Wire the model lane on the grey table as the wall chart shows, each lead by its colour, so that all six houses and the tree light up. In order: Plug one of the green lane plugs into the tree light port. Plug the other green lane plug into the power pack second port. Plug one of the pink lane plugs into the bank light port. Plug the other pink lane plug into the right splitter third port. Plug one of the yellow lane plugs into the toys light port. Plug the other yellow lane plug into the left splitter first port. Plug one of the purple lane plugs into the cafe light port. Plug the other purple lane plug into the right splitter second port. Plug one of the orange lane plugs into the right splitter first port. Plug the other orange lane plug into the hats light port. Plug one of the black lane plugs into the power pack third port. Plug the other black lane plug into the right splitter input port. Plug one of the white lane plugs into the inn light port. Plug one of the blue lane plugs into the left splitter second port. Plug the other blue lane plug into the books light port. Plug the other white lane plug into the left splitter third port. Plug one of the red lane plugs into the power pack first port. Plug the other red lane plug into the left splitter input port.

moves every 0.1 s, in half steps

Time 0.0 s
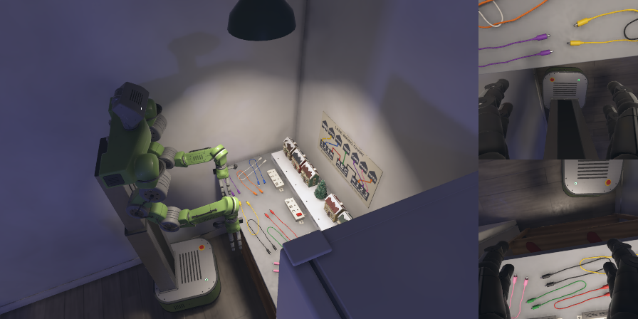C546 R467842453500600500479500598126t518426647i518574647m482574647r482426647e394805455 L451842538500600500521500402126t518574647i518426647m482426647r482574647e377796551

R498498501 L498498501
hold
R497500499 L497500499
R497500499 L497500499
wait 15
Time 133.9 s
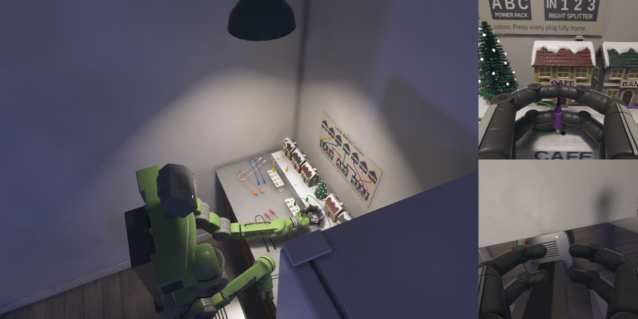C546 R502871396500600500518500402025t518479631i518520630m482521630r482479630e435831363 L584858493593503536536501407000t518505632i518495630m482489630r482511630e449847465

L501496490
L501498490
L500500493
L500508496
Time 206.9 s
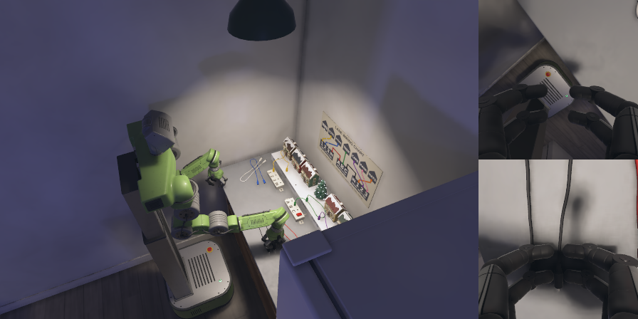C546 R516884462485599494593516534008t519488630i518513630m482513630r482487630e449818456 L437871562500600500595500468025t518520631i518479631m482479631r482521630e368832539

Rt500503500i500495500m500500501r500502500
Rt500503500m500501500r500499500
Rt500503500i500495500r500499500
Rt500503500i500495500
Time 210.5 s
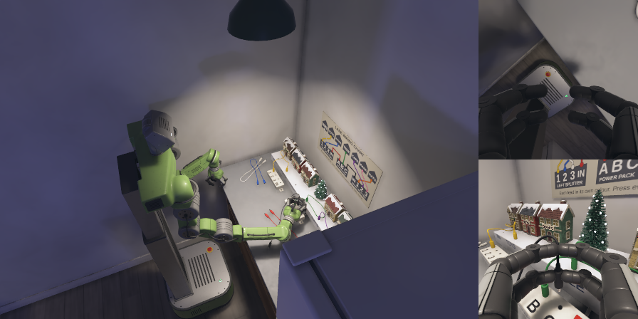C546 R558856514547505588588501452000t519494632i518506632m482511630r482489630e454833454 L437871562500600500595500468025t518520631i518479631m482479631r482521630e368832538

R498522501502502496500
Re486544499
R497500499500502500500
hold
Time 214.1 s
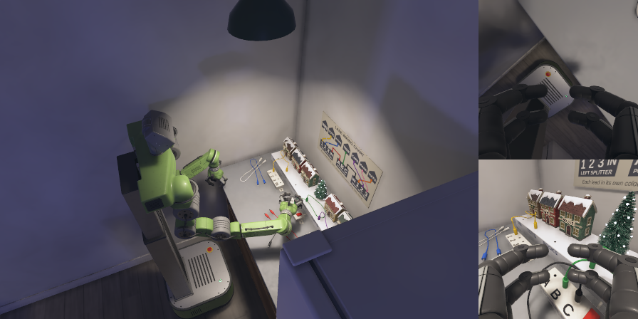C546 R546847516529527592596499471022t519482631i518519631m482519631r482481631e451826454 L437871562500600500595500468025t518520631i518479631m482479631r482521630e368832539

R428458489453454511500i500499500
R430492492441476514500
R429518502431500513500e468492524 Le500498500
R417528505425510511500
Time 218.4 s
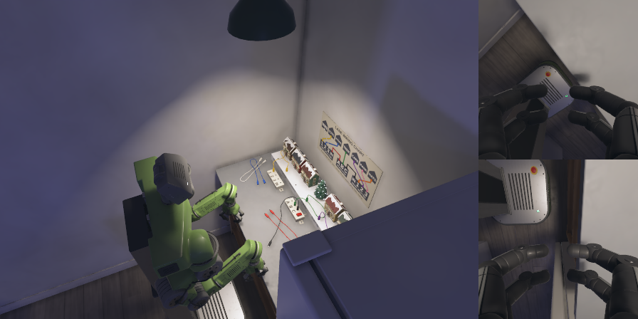C546 R491872412500600500594500535020t519482631i518518631m482519631r482481631e427829376 L463870494500600501595501467025t518520631i518479631m482479631r482521630e392832474

B500455500
B500464500
B500474500
B500484500
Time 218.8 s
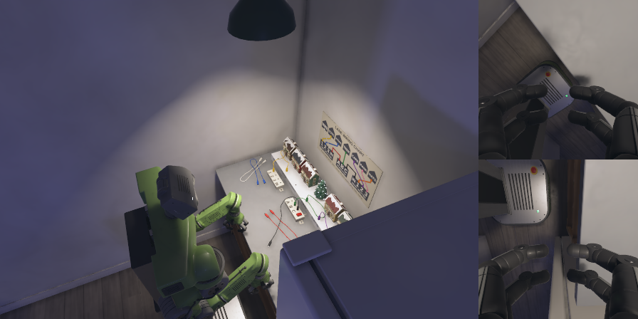C546 R496872399500600500594500535020t519482631i518518631m482519631r482481631e432829361 L468870481499600501595501467025t518520631i518479631m482479631r482521630e398832459

hold
hold
hold
hold
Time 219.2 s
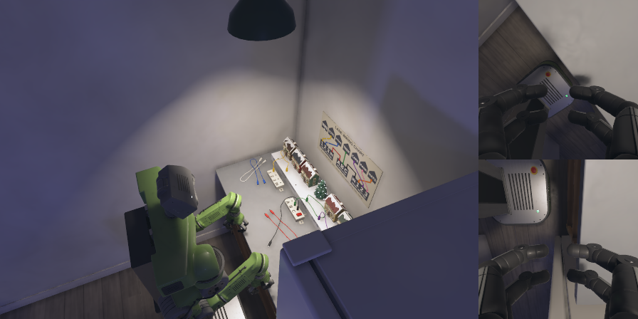C546 R496871399501600500594500535020t519482631i518518631m482519631r482481631e433829360 L468871481500600500595500468025t518520631i518479631m482479631r482521630e399832457

hold
hold
L515494494500502500500t500499500i500501500m500501500r500499500
L532492491500504500500t500496498i500507497m500507497r500493497
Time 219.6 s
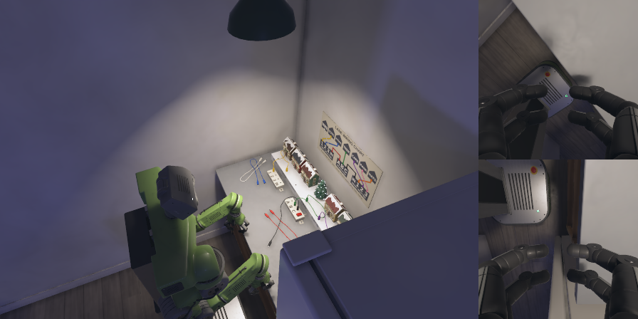C546 R496872399501600500594500535020t519482631i518518631m482519631r482481631e433829360 L470870480500600500594500467023t518520630i518480631m482480630r482520630e400832458

L555490484500506500500t500499500i500502500m500502500r500498500
L577488478500508500500t500498499i500504498m500504499r500496499
L593490473499508498500t500492497i500512495m500511495r500489495e579482521
L603494470499508498500t500501500i500501500m500501500r500500501e585480515
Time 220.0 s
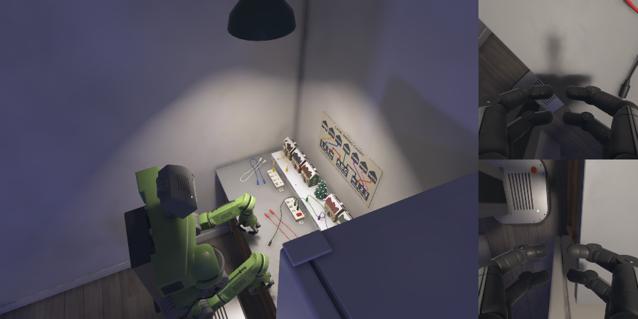C546 R496871399501600500594500535020t519482631i518518631m482519631r482481631e433829360 L487868475499600500592501461008t518514628i518489627m482489627r482512627e413830463

L605498469499510498500t500497499i500506498m500506498r500494498e589484510
L603504470501510497500t500503503i500494504m500494504r500506504e589490506
L597510471500508496500i500495503
L584516474500506496500
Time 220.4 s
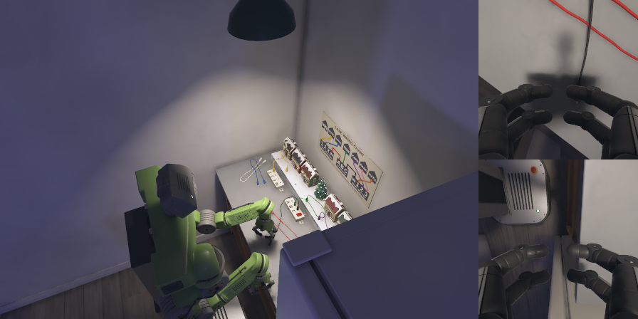C546 R496872399501600500594500535020t519482631i518518631m482519631r482481631e433828360 L509870469499600501590501456015t518516631i518485630m482484630r482516630e433827464

L561518481498504497500
L537516488m500499500
L516510495
L503502501501502497500
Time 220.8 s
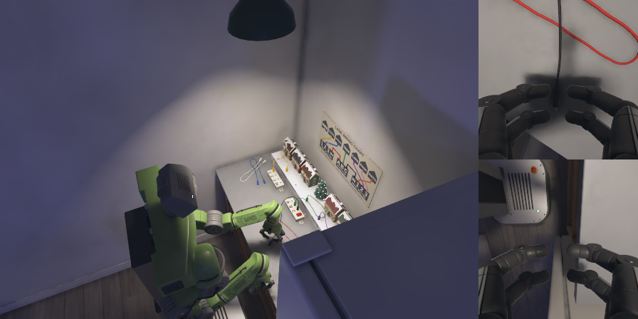C546 R496872399500600500594500535020t519482631i518518631m482519631r482481631e433828360 L516873467499600500589501454017t518517631i518484631m482483631r482517631e442828464

L498500501
hold
L497502499499498498500
L494508501499490498500
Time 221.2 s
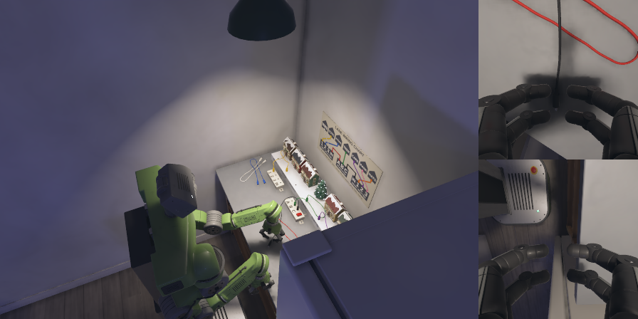C546 R496872399500600500594500535020t519482631i518518631m482519631r482481631e433828360 L516873467500600500589500455017t518517631i518484631m482483631r482517631e441828464

L493514504500482500500
L491518505500480500500
L491520505499480498500
L494528501
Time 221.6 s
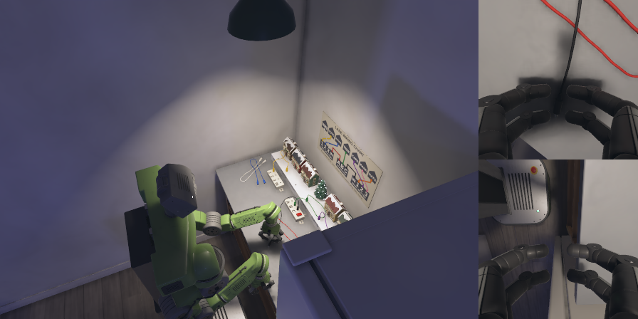C546 R496872399500600500594500535020t519482631i518518631m482519631r482481631e433828360 L515877468501600499595499468017t518517631i518484631m482483631r482517631e439831464

L498534501
L499532498
L497524499
L497514499
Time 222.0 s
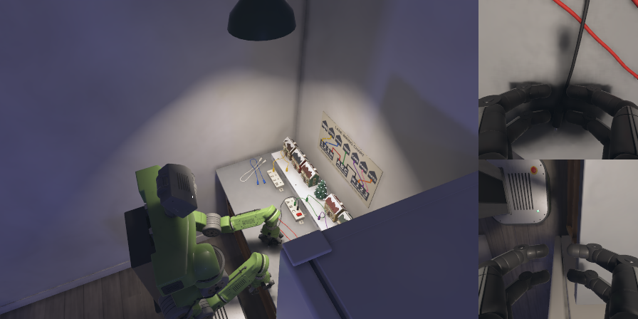C546 R496872399500600500594500535020t519482631i518518631m482519631r482481631e433828360 L515884468500600499595499468017t518517631i518484631m482483631r482517631e438834464

L498508501
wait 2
Li500499500
hold
Lt500497500i500503500m500503500r500497500
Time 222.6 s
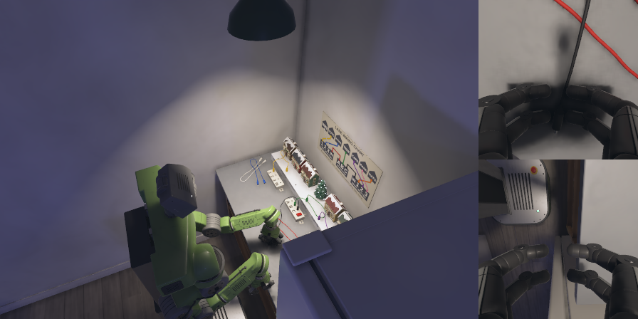C546 R496872399500600500594500535020t519482631i518518631m482519631r482481631e433828360 L515884468501600500595499468017t518516631i518483630m482483631r482517631e438835464

Lt500495500i500505500m500505500r500495500
Lr500495500
Lt500496500i500505500m500505500r500495500
Li500505500m500500501r500500499
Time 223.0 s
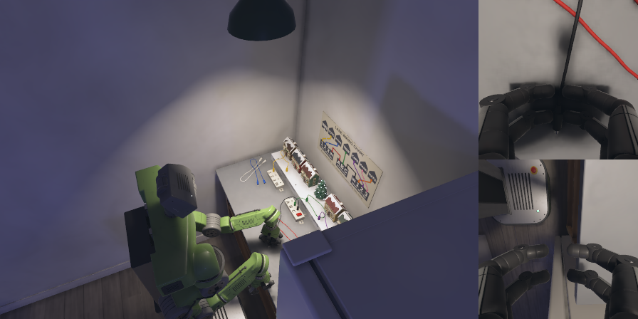C546 R496872399500600500594500535020t519482631i518518631m482519631r482481631e433828360 L515884468501600499595499468007t518511631i518488630m482487631r482513631e438835464

Lt500497500i500505500r500501500
Lt500496500i500505500m500499500
Li500505500
Lt500496500i500505500
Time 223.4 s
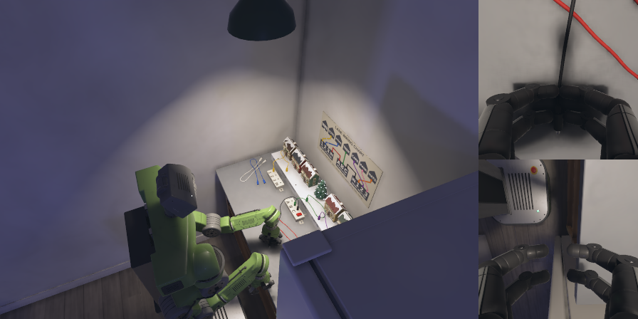C546 R496872399500600500594500535020t519482631i518518631m482519631r482481631e433828360 L515884468501600499595499468000t518508631i518493631m482486631r482514631e438835464

Lt500496500i500505500
Lt500500499i500502499m500501499r500499499
Lt500493494i500513491m500513493r500487493
Lt500485488i500523482m500523485r500477485
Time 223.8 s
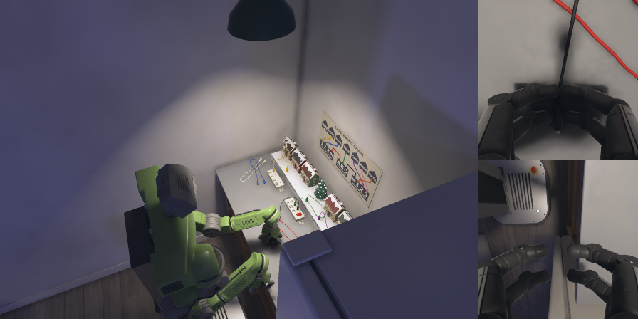C546 R496872399500600500594500535020t519482631i518518631m482519631r482481631e433828360 L515884468501600500595499468000t518508631i518494631m482488630r482512630e438835464

Lt500480484i500528475m500528479r500472479
hold
Li500527477m500526480
hold
hold
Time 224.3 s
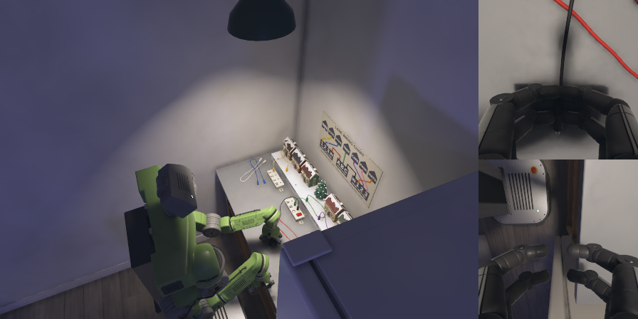C546 R496872399500600500594500535020t519482631i518518631m482519631r482481631e433828360 L515884468501600500595499468000t518507630i518496630m482489629r482511629e438835464

L499484498
L500462500
L503434501502500499500
L508410502
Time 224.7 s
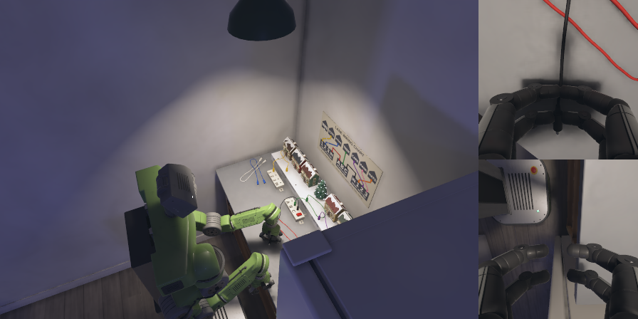C546 R496872399500600500594500535020t519482631i518518631m482519631r482481631e433828360 L515877468501600500595499468000t518507630i518496630m482489629r482511629e439832464

L525396504506502499500
L548392507514504496500
L573406510530506492500
Re500502500 L596424513545508485500e565446473
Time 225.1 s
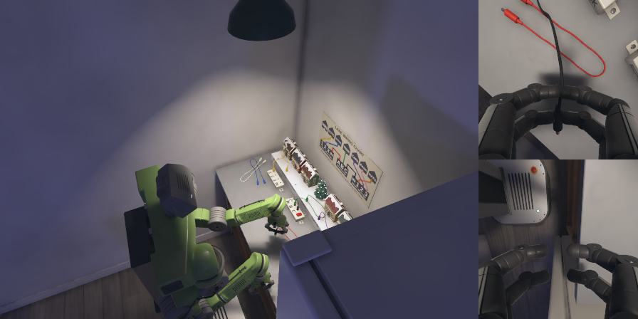C546 R496872399501600500594500535020t519482631i518518631m482519631r482481631e433828360 L525855470505599511594500465000t518507630i518496630m482489629r482511629e450819463

L603440514560506476500
L602450512571506470500
L590466507575512465500
L584476504576520463500m500527480
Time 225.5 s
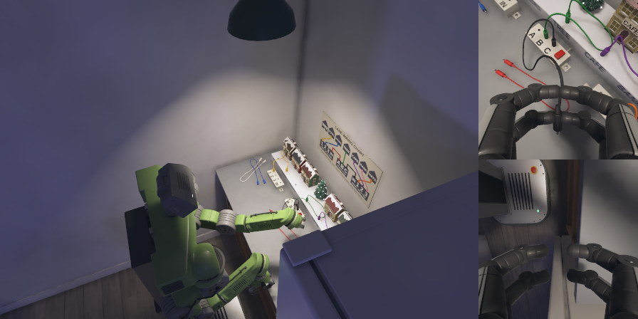C546 R497872399500600500594500535020t519482631i518518631m482519631r482481631e433829360 L547845474523581555592501460000t518507630i518496630m482489629r482511629e460816454

L572492500567536461500
L561504494556552460500
L551516491542564464500i500527477
L541520490532572467500
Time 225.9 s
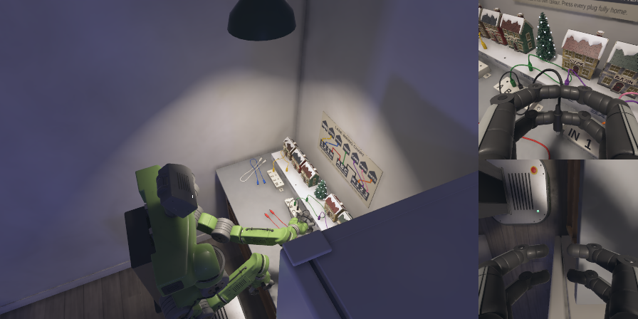C546 R496872399500600500594500535020t519482631i518518631m482519631r482481631e433829360 L563843473561544566574501432000t518507631i518496629m482489629r482511629e451829453

L532520491522572471500r500473480
L524520490514568473500t501480483
L518518492508556479500
L512514493505546481500
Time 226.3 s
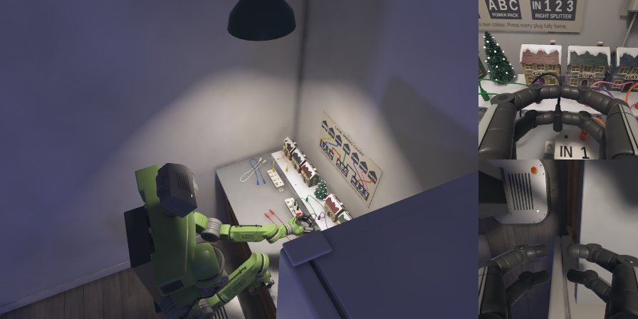C546 R496872399500600500594500535020t519482631i518518631m482519631r482481631e433829360 L570847471591524535536501407000t518507631i518496629m482489629r482511629e437838460

L509512495503536485500
L505512497501530490500
L503510498500524493500
L503508498500520493500
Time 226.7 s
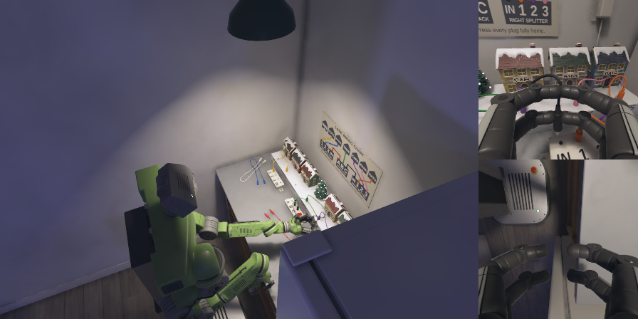C546 R496872399500600500594500535020t519482631i518518631m482519631r482481631e433829360 L573849469598516514514500401000t518507631i518496629m482489629r482511629e434838462

L509512495500520493500
L506508499500516493500
L500502507500510493500
L499500503499514494500
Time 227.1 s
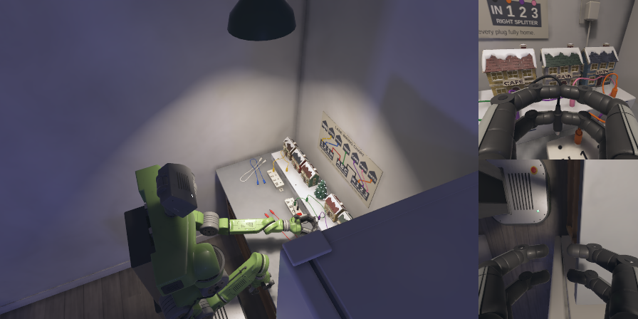C546 R496872399500600500594500535020t519482631i518518631m482519631r482481631e433829360 L574850469599511504504501400000t518507631i518496629m482489629r482511629e436827464

L500506496498518497500e528428509
L499512491499520498500
L501518495501520497500
L505514497499520494500
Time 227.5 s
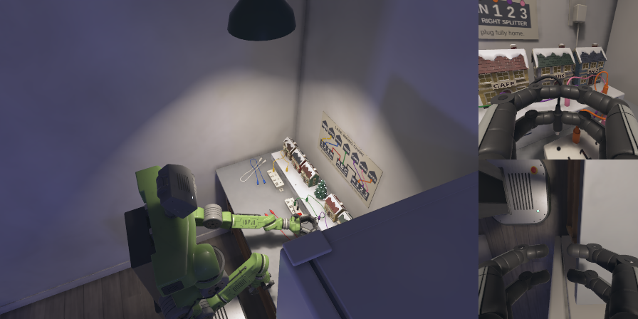C546 R496872399500600500594500535020t519482631i518518631m482519631r482481631e433829360 L575852468599508491491501400000t518507632i518496629m482489629r482511629e442817466

L503522498497520495500
L503524498500518496500
L502524499501514497500
L500520500499508498500
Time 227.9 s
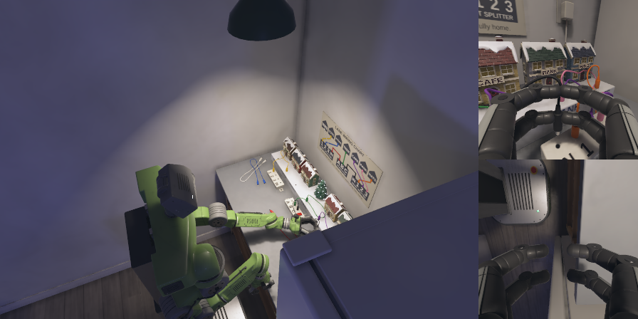C546 R496872399500600500594500535020t519482631i518518631m482519631r482481631e433829360 L576857467597504478478500402000t518507632i518496629m482489629r482511629e447819469

L500512500499504498500
hold
hold
L497498499
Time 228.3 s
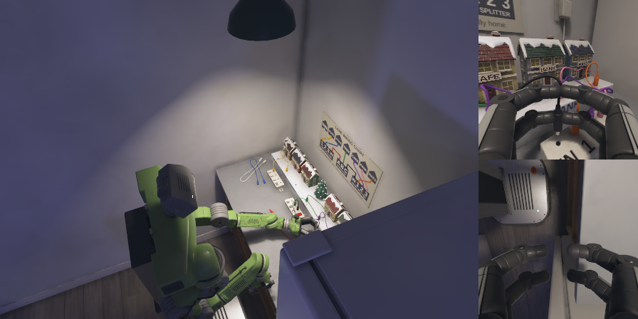C546 R496872399500600500594500535020t519482631i518518631m482519631r482481631e433829360 L576859467597503476476500403000t518507632i518496629m482489629r482511629e448820469

hold
L499506498
L502516496503500501500
L502522496
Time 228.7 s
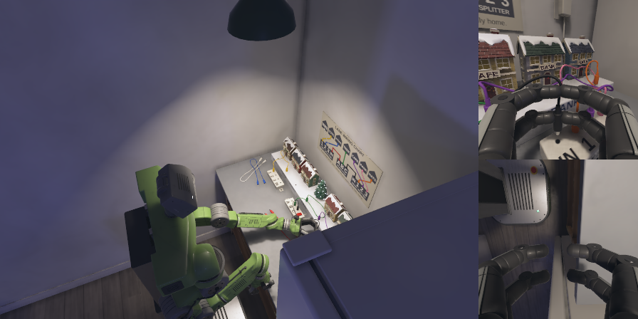C546 R496872399500600500594500535020t519482631i518518631m482519631r482481631e433829360 L576861467597504476476501403000t518507632i518496629m482489629r482511629e449821469

L499520498
L497518499
L497520499
L496520500
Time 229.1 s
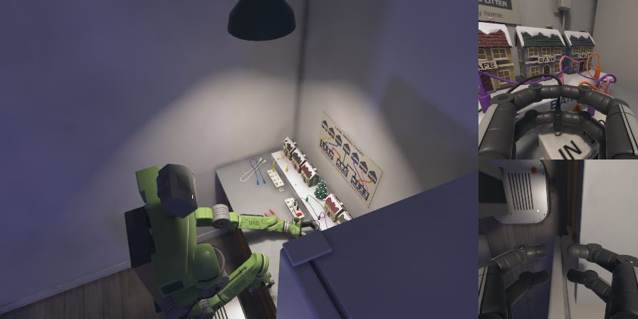C546 R496872399500600500594500535020t519482631i518518631m482519631r482481631e433829360 L577865467597504476476501403000t518507632i518496629m482489629r482511629e450824469

L491526501502500503500
L489536502501500506500
L489544502501500509500
L491546501502500511500
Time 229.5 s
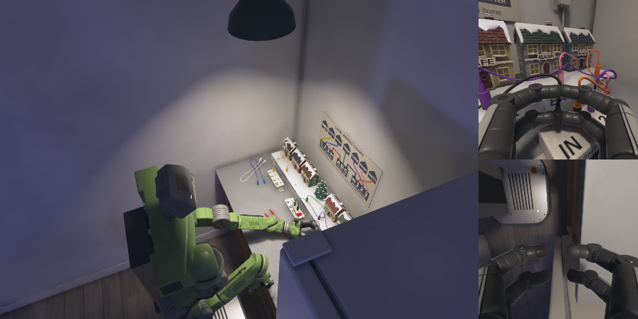C546 R496871399501600500594499535020t519482631i518518631m482519631r482481631e433829360 L576867467597506476476502403000t518507632i518496629m482489629r482511629e451824470

L494538501502500511500
hold
L494538501500500507500
L494528501
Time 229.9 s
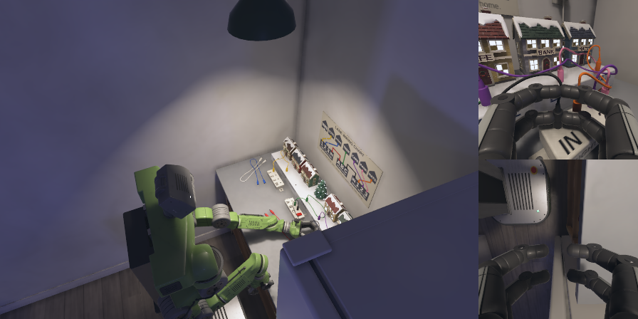C546 R496871399501600500594499535020t519482631i518518631m482519631r482481631e433829360 L576868467597509476476502403000t518507632i518496629m482489629r482511629e451823470

L494514501
L494508501
hold
L496508500
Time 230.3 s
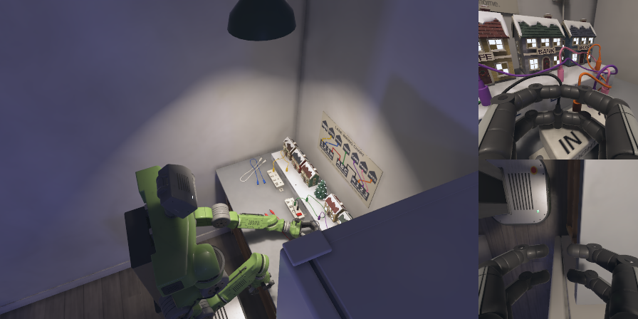C546 R496872399500600500594500535020t519482631i518518631m482519631r482481631e433829360 L576867467597510476476502403000t518507632i518496629m482489629r482511629e450822469

hold
hold
L496506500t500482485i500523481m500524483r500476483
L497502499t500494493i500508492m500512493r500488493e495506499
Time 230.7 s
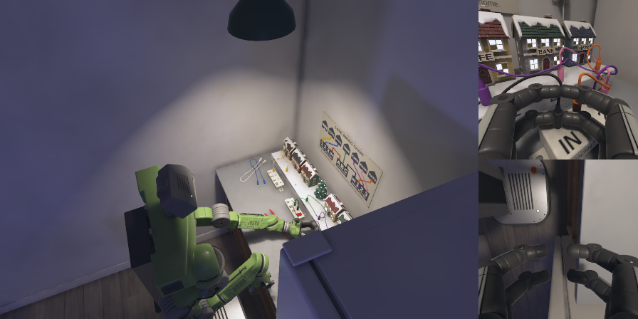C546 R496872399500600500594500535020t519482631i518518631m482519631r482481631e433829360 L576867467597510476476502403000t518508632i518496629m482489629r482511629e450822469

L497500499t500507499i500491500m500497500r500503500e495506499
Lt501511499i500485501m500492501r500508501e497504499
L491498501t500512499i500482503m500492501r500508501
L480490505500498500500t500506500m500493501e473508497
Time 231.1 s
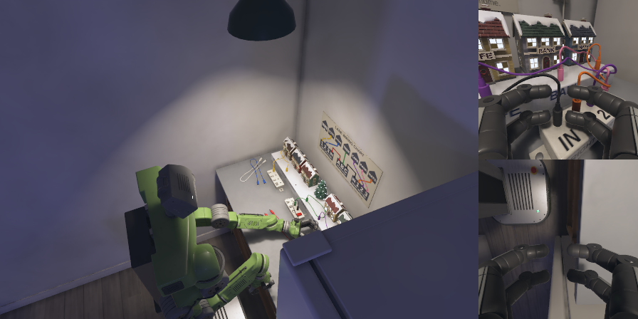C546 R497872399500600500594500535020t519482631i518518631m482519631r482481631e433829360 L575867467597511476476502403021t518519630i518482630m482482630r482518630e449823469

L468472509500490500500t500501500i500496501m500498501r500502501e447510489
L459450513500480500500i500501500e427506482
L457432514500470500500i500502500m500501500e420500478
L459426517500458500500r500499500
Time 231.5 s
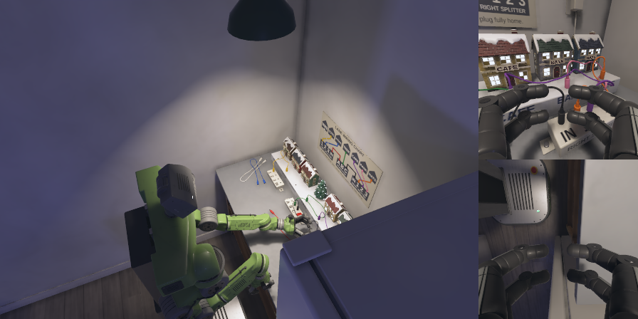C546 R496871399500600500594500535020t519482631i518518631m482519631r482481631e433829360 L567856470599512493493501400022t518519631i518481630m482481631r482519631e435823466

L462432522499450503500
L462446527500448507500
Re500498500 L456458532496446509500e464532491
L451464538495442512500
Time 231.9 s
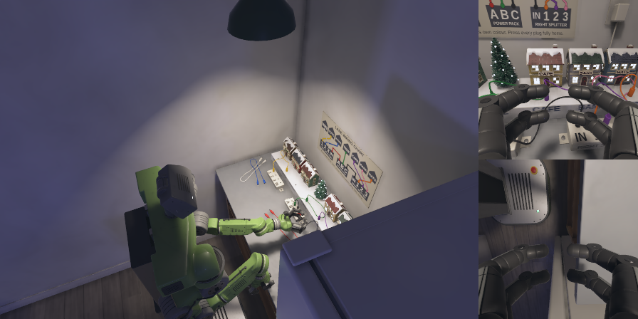C546 R496872399500600500594500535020t519482631i518518631m482519631r482481631e433829360 L558846477594518530531500405021t518519631i518481630m482481631r482518631e423827463

L446468543493444516500
L446470546490446518500
L452480540490456518500
L463488528492468514500
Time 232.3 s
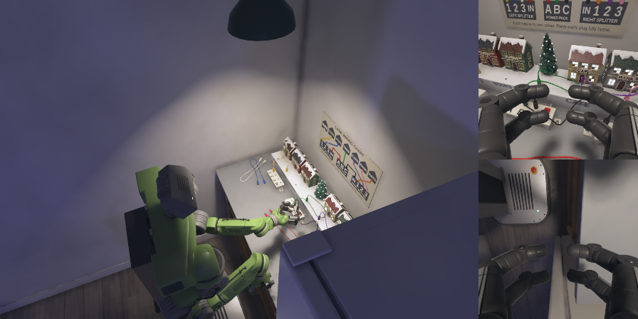C546 R496871399500600500594500535020t519482631i518518631m482519631r482481631e433829360 L548841486577530556559500419021t518519631i518481630m482481631r482518631e423824462

L480494517493482509500
L492498507
hold
L498500501500498500500
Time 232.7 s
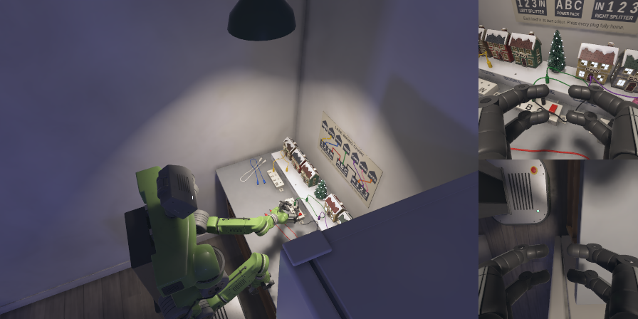C546 R496872399500600500594500535020t519482631i518518631m482519631r482481631e433829360 L545840489572534561565500424021t518519631i518481630m482481631r482518631e424823462

hold
hold
B500503500
B500511500
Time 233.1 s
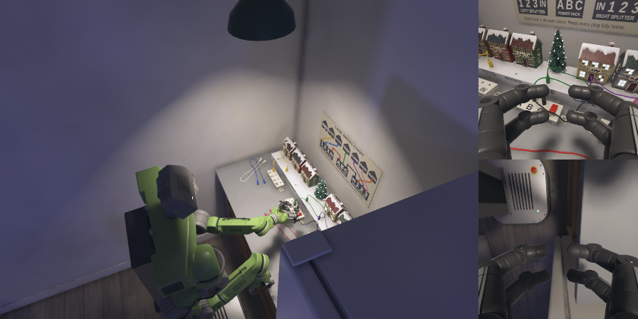C546 R496872399500600500594500535020t519482631i518518631m482519631r482481631e433829360 L545840489571534561565500424021t518519631i518481630m482481631r482518631e424823462

L498500501 B500521500
L497500506500500500500 B500532500
L494500510 B500541500
B500550500
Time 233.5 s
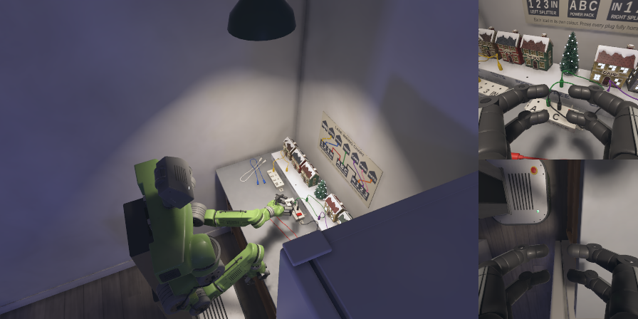C546 R491872413500600500594500535020t519482631i518518631m482519631r482481631e428829372 L539840503571534561565500424021t518519631i518481630m482481631r482518631e419823474

B500556501
B500560501
B500563500
B500565500
